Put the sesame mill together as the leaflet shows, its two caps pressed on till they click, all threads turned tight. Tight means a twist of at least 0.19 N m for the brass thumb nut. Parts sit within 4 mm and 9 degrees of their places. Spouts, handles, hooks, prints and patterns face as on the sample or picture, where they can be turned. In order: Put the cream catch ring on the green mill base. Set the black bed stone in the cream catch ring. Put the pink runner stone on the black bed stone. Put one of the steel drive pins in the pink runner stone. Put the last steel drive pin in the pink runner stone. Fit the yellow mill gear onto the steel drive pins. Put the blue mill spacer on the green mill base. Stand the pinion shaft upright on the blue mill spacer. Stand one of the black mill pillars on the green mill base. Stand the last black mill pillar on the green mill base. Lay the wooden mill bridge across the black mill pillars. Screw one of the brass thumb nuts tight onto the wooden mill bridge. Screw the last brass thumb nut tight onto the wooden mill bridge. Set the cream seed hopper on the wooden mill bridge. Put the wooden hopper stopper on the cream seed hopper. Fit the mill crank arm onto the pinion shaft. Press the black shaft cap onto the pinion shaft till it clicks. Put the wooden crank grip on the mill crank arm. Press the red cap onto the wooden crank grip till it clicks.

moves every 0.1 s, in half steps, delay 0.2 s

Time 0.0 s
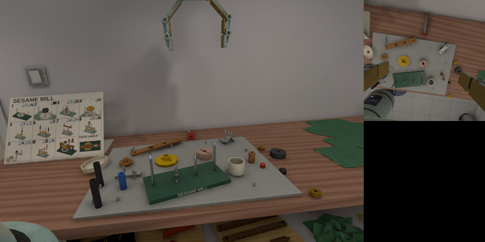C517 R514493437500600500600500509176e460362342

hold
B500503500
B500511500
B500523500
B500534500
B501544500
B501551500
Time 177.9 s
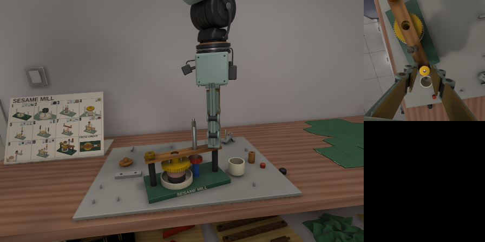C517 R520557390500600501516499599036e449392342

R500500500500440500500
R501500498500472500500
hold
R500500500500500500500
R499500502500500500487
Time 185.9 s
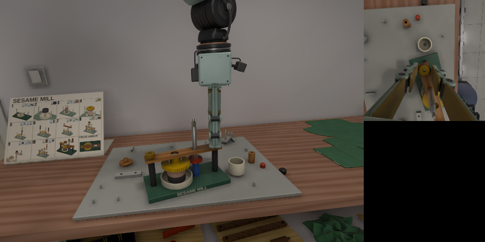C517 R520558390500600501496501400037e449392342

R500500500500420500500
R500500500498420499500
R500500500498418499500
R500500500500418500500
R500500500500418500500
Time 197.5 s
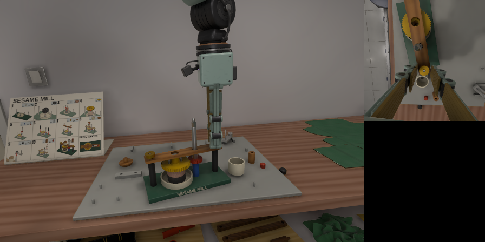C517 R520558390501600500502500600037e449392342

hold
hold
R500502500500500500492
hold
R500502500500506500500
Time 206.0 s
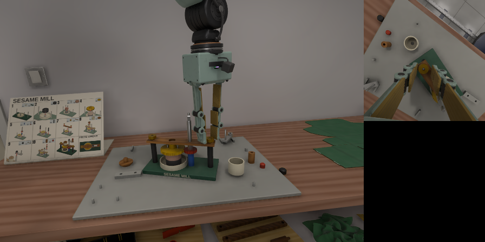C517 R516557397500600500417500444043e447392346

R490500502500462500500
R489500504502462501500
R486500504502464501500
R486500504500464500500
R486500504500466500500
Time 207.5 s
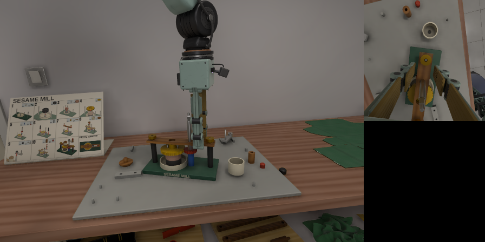C517 R510561399500600500472500404052e445392348

hold
hold
hold
hold
hold
R500500500500500500494
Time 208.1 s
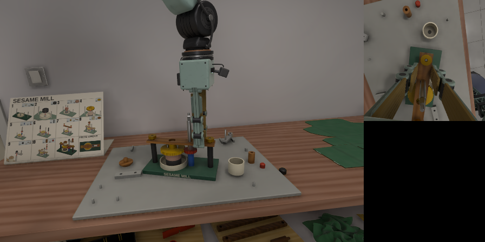C517 R510561399500600500472500404035e445392348

R501500498
R504500498500498500500
R505500497500494500500
R509500492500488500500
R512500489500482500500
R512500486500478500500
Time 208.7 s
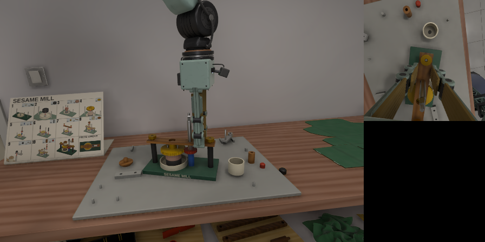C517 R510561399500600500474500403034e445392348

R510500485500478500500
R507500482501478498500
R504500483501478498500
R503500484500476500500
R503500484500474500500
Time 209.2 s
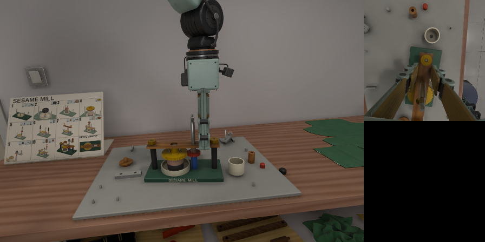C517 R513561395499600500493500400034e447392346

R501500483500476500500
R499500483500478500500
R499500483500476500500
R500500484500478500500
R500500487500482500500
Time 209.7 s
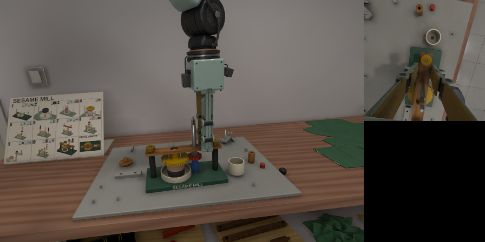C517 R513561391500600500515500401034e447391344

R499500492500486500500
R500500494500490500500
R501500496500494500500
R500500497500494500500
R500500497
R500500497
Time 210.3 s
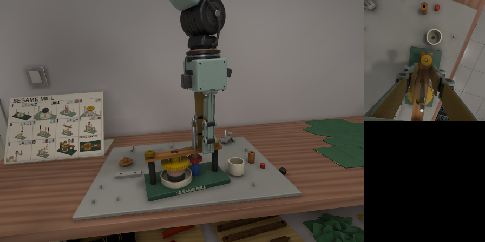C517 R513561389500600500526500403034e447390342

hold
R500500497500494500514
hold
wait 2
R500496500
R500486500
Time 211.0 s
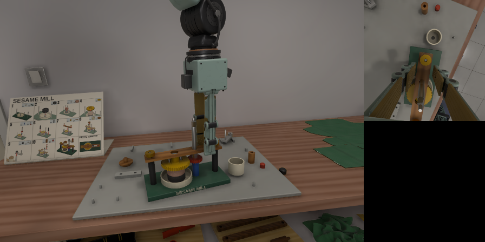C517 R513561388500600500528500404048e447390342

R500470500
R502450501
R512444502500500500523
R531456503
R556478505499502502500
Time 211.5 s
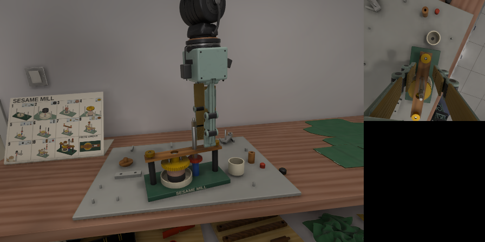C517 R513553388500600500528500404048e444387340

R579512506
R586538507500502500500
R576560507
R554566504501502498500
R534564503
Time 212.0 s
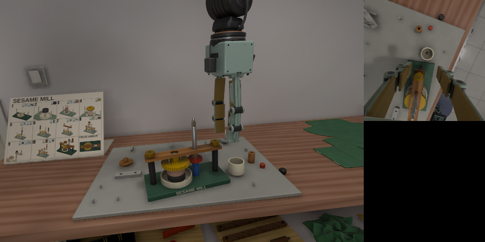C517 R531554390498600500527500404071e452393340

R518552500501502496500
R507534501
R503522500
R502510501
hold
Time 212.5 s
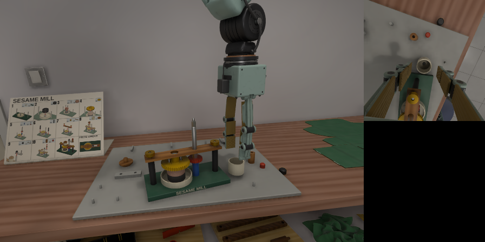C517 R537567390499600500526500403071e462404344

hold
hold
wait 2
R498500499
hold
hold
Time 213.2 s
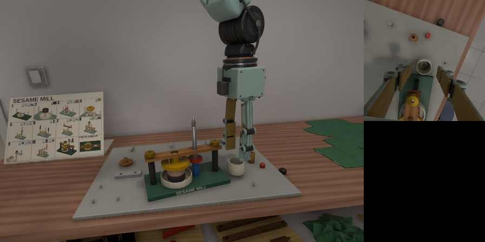C517 R538567390500600500526500403071e463404344

R499512502
R499526502
R499540502
R499546502
R500538500
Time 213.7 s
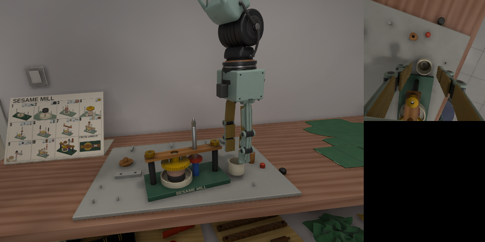C517 R537570390500600500526500403071e463406345

R500522500
R500508500
hold
hold
R500498500500500500474
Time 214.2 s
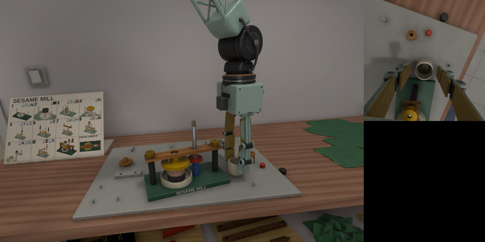C517 R537578390500600500526500403071e466410347

R500500500
hold
hold
hold
hold
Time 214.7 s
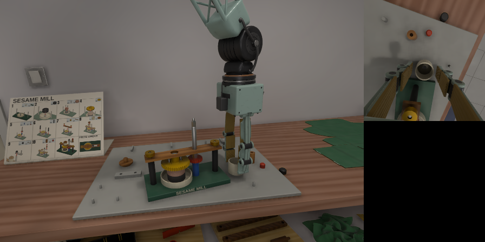C517 R537578391500600500526500403060e466410347

R500498500
R500486500
R500470500
R500444500
R497420500
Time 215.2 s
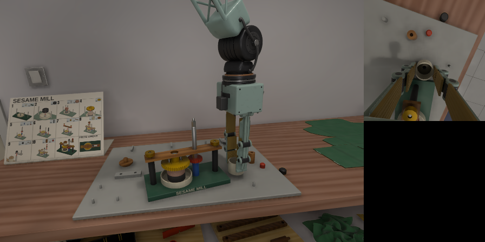C517 R537577390500600500526500403048e466409346

R493400499
R488394498
R480394496
R470394495
R457400492
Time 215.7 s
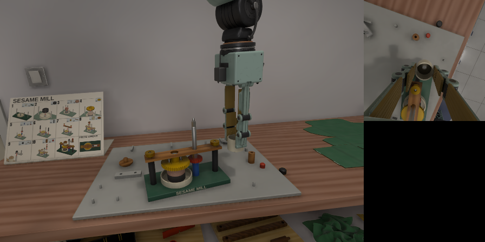C517 R536555390500600500526500403047e457397341

R441408489
R425424486
R411438484
R401458484
R395478481
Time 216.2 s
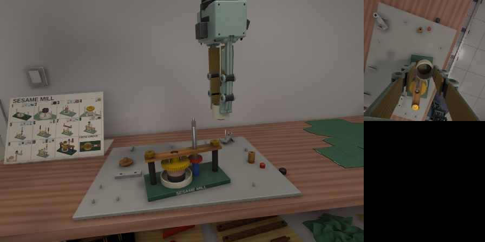C517 R522529388501600501526500403047e439380333

R402508482
R412536486
R434570488
R455588491
R477588496
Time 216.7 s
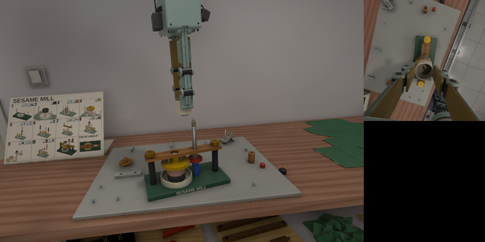C517 R496527384502600501526500403047e421369327

R488574498
R496550499
R498530499
R498512499
hold
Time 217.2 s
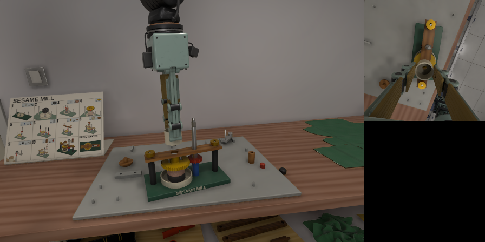C517 R490547383500600500526500403047e428375334

R500500500
hold
hold
hold
R500508500
R500514497
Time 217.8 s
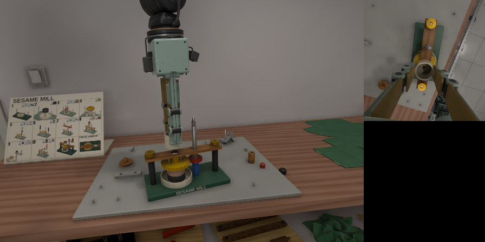C517 R489549383500600500526500403047e429375335

R500516497
R500514500
R499512502
R500510500
hold
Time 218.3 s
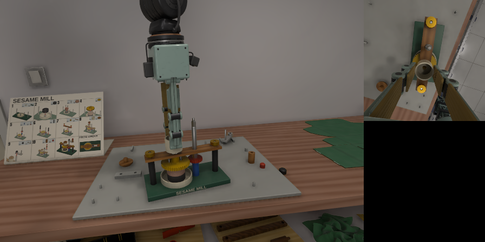C517 R489553382500600500526500403047e430377336

hold
hold
R500502500
R500506500
R500506500
R500504500500500500512
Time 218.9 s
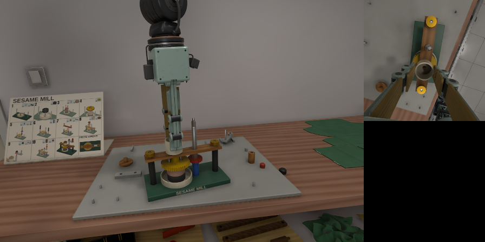C517 R489554382500600500526500403047e431377337

hold
R500502500
hold
hold
R500490500
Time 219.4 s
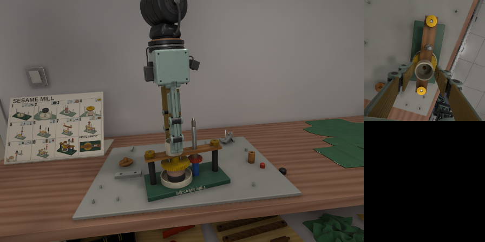C517 R489555382500600500526500403060e431378337

R500474500
R499454502
R495444503
R482452511
R466468524500500500479
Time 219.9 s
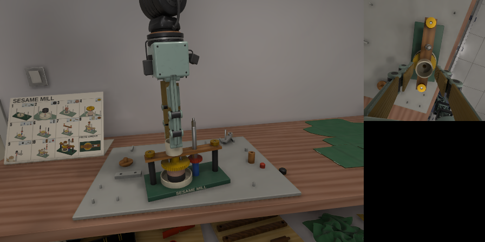C517 R489549382500600500526500403060e428375335

R445496540
R429516550
R422534554
R422542554
R423548553
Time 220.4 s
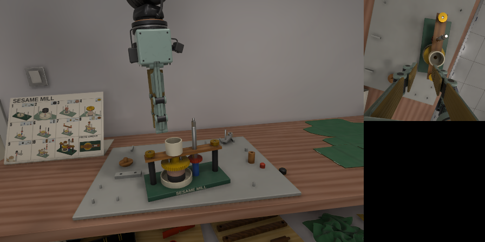C517 R478544390500600500526500403038e419372337

R425552551
R427554551
R430556548
R436556545
R444554539
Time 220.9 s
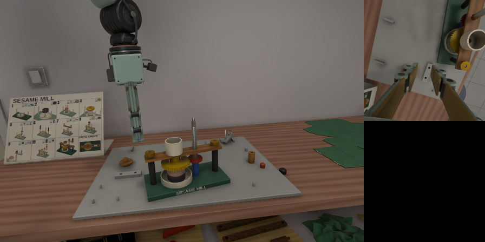C517 R457557405501600499526499403039e414376351

R456548531
R468538522
R480528514
R489520507
hold
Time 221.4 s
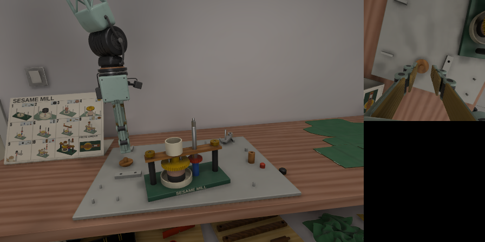C517 R443570415501600499526499403039e411383365

hold
hold
hold
R500510500
R500522500
